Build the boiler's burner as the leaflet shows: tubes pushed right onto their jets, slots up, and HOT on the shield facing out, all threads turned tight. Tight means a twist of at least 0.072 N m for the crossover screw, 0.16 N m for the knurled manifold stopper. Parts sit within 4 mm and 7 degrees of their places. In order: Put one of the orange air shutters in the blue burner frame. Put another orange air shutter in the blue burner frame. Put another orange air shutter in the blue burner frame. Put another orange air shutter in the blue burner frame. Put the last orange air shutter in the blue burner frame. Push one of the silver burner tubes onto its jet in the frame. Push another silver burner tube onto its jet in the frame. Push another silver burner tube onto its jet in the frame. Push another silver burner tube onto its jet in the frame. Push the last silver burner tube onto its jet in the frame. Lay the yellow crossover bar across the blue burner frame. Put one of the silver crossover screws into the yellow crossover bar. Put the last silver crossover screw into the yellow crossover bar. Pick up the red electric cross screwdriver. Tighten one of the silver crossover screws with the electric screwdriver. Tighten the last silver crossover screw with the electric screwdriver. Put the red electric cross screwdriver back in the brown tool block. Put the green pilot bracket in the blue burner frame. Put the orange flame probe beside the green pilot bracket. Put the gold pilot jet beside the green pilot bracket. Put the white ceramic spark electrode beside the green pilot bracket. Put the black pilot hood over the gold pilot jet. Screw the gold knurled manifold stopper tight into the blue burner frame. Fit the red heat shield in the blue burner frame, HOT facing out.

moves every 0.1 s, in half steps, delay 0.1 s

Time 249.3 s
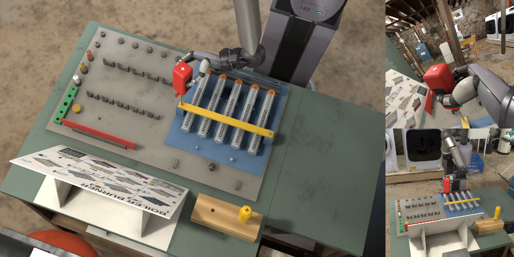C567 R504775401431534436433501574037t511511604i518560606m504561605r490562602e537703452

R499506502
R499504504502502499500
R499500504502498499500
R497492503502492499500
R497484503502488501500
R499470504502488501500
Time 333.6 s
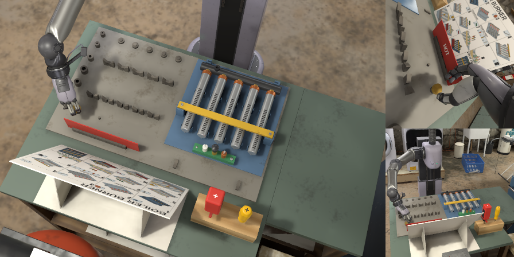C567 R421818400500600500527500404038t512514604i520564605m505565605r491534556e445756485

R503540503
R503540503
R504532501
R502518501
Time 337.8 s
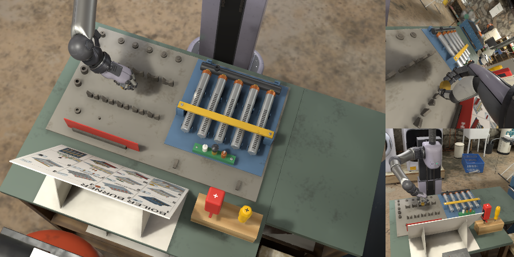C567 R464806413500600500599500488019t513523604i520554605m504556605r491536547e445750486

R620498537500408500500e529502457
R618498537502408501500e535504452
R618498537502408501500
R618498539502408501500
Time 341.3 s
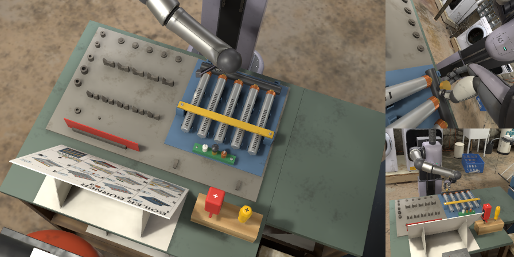C567 R531813434504600500487500599020t512523604i520554606m504555605r491536547e482750456

Re541418502
Re553414503
Re560416507
Re568424509
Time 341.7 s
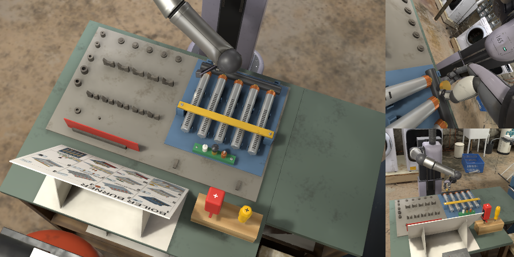C567 R531813434504600501487500599020t512523604i520554606m504555605r491536547e489737457

Re574432511
R502502501500514500500e557450511
R502500501500536500500
R502502501500572500500
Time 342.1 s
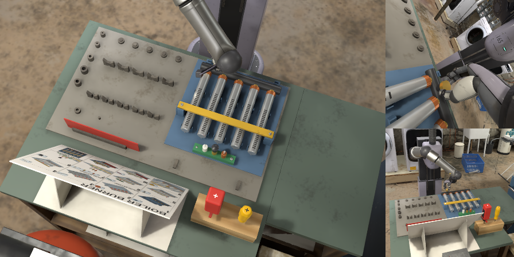C567 R531813434504600501490500600020t512523604i520554606m505555605r491536547e498728458

R502502501500608500500
R502502501500634500500
R504502501500648500500
R504502501500652500500e426456547
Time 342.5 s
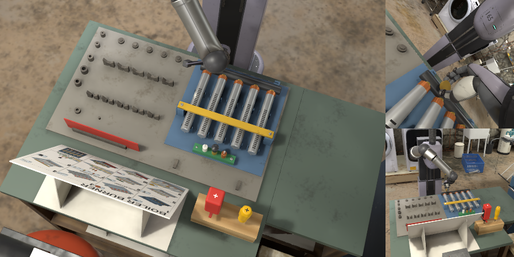C567 R531813434504600498545500590020t512523604i520554606m505555605r491536547e488724462

R504502501500654500500
R504502501500656500500
R504502499500656500500
R504502499501656498500
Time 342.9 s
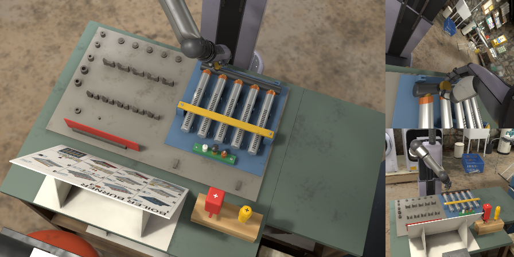C567 R532813434501600496596500527020t512523604i520554605m505555605r491536547e478716471

R504502499501656498500
R502502499500656500500t502521493i499492497
R502502499500654500500e493496508
R502502499502654501500e510508488
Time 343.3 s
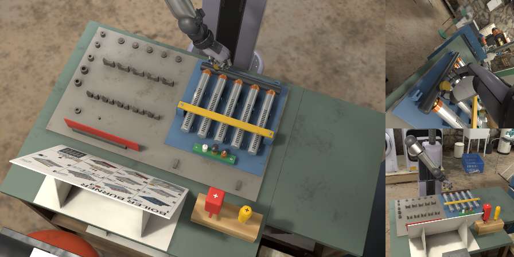C567 R532813434498600497584500445020t511522604i520553605m505554605r491536547e475712476

R501502498500654500500
R501502498502654501500
R501502498499654502500
R500502500499654502500
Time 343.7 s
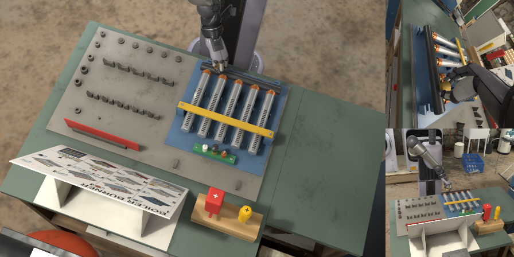C567 R532813434497600500515501401020t511522604i520553605m505554605r491536547e483714471

R500502500499654502500
R500502500499654502500
R500502500499654502500
R500502500499654502500t504522493i498494498e550558458
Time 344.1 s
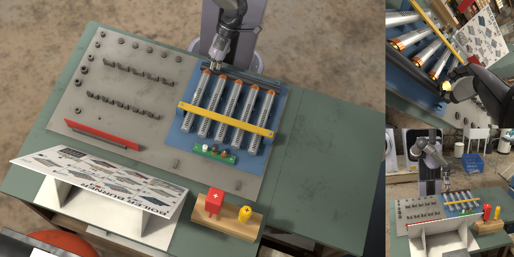C567 R532813433498600502436501423019t511522604i520553605m505554605r491536547e496718464

R499502502500654500500
R501502502500654500500
R499502502502654501500
R501502502502654501500
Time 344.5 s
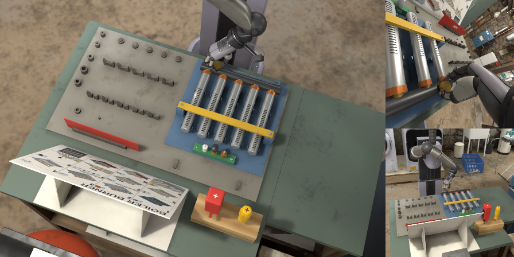C567 R532813433501600503400501496020t512522604i519554605m504555605r491536547e501727458

R501502502502654501500
R501502502500654500500
R499502502500654500500
R499502502500654500500
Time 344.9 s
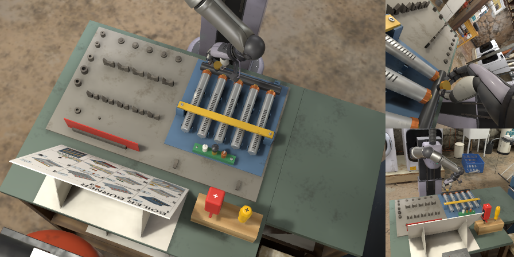C567 R531813433503600502430501572020t512523604i519555605m504555605r491536547e497734456

R501502502502654501500e421526506
R501502502502656501500e395532517
R501502502500656500500e375540528
R501502502501656498500e369534543
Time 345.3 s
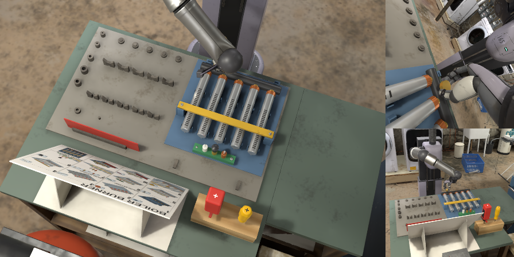C567 R531813434504600499507501600020t513523604i519555605m504555605r491536547e483738458

R501502502501656498500e371526556
R501502502501656498500
R504502501501656498500
R504502501501654498500
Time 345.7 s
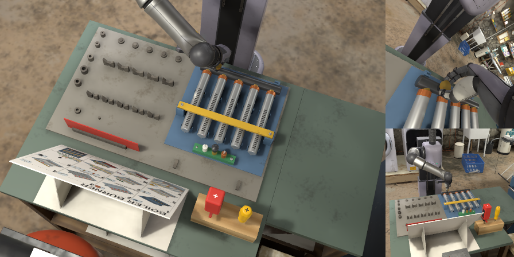C567 R531813434501600496579501561020t513523604i519555605m504555605r491536547e464739467

R504502501501654498500e472418559
R506502502501654498500
R510502503501654496500
R506502502499640496500
